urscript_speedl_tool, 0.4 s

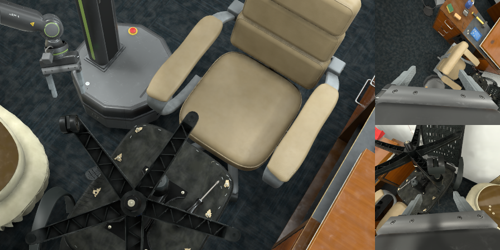R -298 1420 687, 18 75 -63, -98 15 -10, 79. L 514 1048 1523, 23 94 -23, -2 -23 -97, 110. Camera 2478, 5 92 38, 100 -5 0

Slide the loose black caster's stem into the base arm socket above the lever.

halt
